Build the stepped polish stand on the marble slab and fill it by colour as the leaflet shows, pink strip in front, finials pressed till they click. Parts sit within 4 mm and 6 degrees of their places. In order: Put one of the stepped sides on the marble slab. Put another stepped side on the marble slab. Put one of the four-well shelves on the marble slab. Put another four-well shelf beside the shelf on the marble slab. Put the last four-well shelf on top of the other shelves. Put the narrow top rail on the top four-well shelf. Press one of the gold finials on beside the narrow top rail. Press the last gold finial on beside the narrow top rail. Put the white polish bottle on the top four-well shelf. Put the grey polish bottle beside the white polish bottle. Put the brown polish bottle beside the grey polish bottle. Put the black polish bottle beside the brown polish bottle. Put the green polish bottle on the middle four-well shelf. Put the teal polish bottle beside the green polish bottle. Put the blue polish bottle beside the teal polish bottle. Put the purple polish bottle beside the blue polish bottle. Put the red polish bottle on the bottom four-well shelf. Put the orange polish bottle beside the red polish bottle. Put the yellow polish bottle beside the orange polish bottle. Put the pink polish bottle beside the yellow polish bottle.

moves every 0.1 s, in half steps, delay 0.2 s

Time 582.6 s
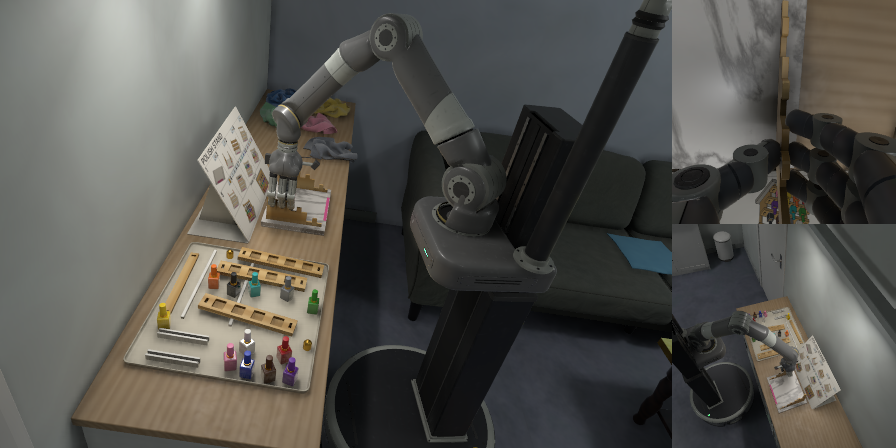C534 R486701567500600492493492401001t500486675i530510678m500511678r470511678e545561540

R500480500t500497500i500504500m500504500r500504500
R502462496t500493500i500510500m500509500r500508500
R501440479t500484500i500517500m500516500r500515500
R496428457500502500500t500477500i500522500m500518500r500518500
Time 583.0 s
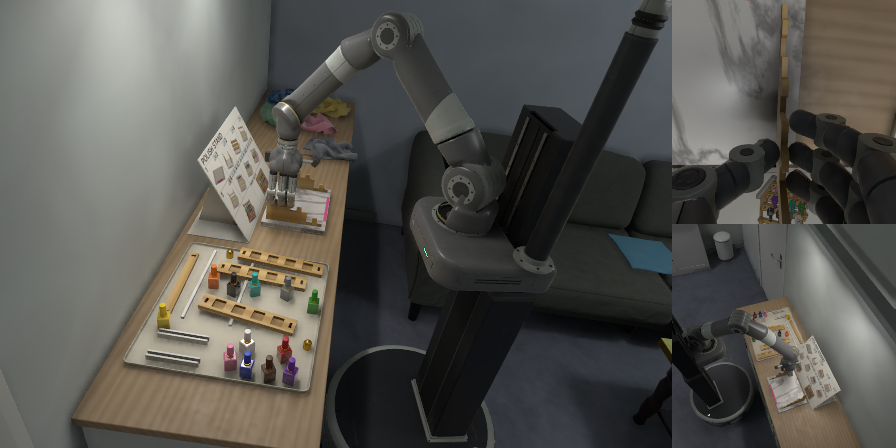C534 R486695567500600492493492401013t500481676i530517678m500517678r470517678e547558538

R494450423t500482500i500518500m500518500r500518500
R493484393501504502500
R491506381
R491512381503504500500
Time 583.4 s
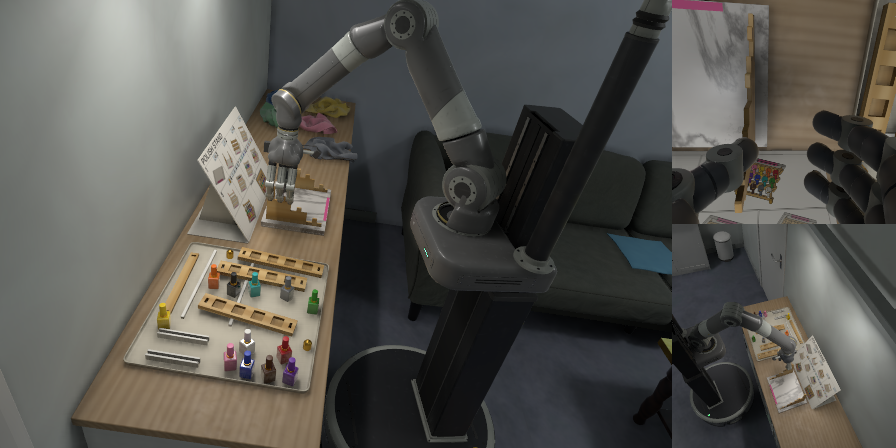C534 R485686551499600492491492401049t500462676i530536678m500535678r470535678e551549528

R492516383503504500500
R492516383501504502500
R492516383501506502500
R494516381501506502500
